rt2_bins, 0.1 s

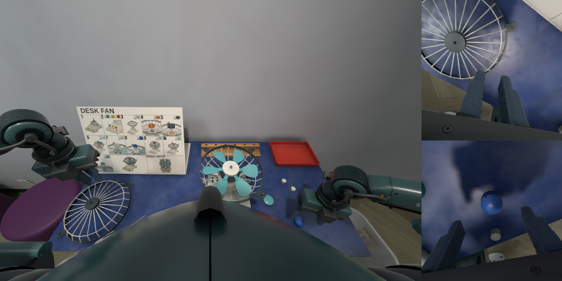R 231 -322 865, -13 4 -99, -28 -96 0, 72. L 309 360 991, -1 1 -100, 33 -95 -1, 19. Base. Head 0 48. Camera 108 0 1388, 67 0 -74, 0 -100 0

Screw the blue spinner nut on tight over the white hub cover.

0 127 128 122 128 130 114 137 128 128 128 128 128 128 212 128 128 128 128 128
